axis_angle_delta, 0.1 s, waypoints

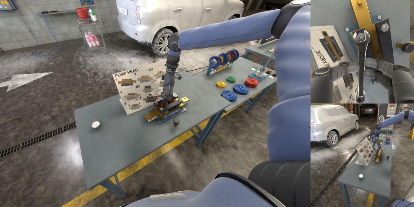R 728 -261 113, -11 16 -98, -98 12 13, 10, tips 0 -18 159, 15 14 161, -15 14 161. Base. Head -15 46. Camera 134 -27 696, 67 -18 -72, -26 -97 0

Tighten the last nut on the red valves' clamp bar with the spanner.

position: -0.4 0.4 0.0; rotation: 0.03 0.05 1.00 3.2; gripper: 0.0; thumb: 0.0 1.1 -0.7; index: 0.0 -1.0 -0.5; middle: 0.0 -1.1 -0.6
base: 0.0 0.0 0.0
head: -0.3 -0.7
